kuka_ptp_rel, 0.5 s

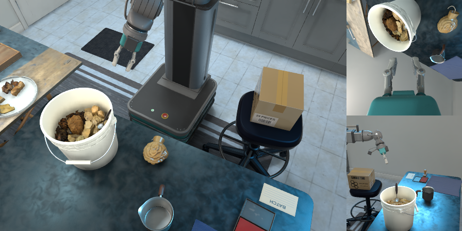R joints -24 33 33 -25 -73 0, 634 173 402, 44 -25 -86, -36 83 -43, 30. Torso joints 781. Camera 1064 591 925, -52 -29 -80, -50 87 1

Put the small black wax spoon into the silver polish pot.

PTP_REL {A1 3.88, A2 -0.4, A3 -0.3, A4 -0.96, A5 3.93, A6 -5.97}
